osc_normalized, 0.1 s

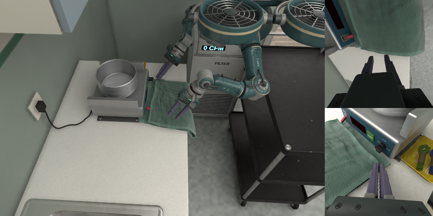R 405 194 942, 57 50 -65, 67 -75 1, 3. L 322 477 989, 47 11 -88, -88 13 -46, 28. Camera 338 1072 1796, 4 -62 -79, -100 -5 0

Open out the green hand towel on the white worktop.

[0.000, 0.000, 0.000, 0.000, 0.000, 0.000, 0.86, 0.000, 0.000, 0.000, 0.003, 0.004, -0.004, 0.29]
